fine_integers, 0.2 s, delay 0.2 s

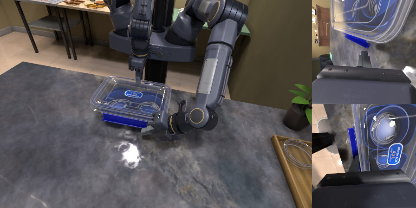R 344 -3 111, 0 -1 -100, 100 1 0, 29. L 594 87 69, -11 -76 -64, -14 65 -75, 0. Base. Camera 982 162 560, -74 -9 -67, -19 98 8
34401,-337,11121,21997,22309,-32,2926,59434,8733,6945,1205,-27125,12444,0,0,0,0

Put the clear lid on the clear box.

34318,-319,10902,22041,22351,45,48,59431,8709,6955,1204,-27130,12434,0,16,3,2
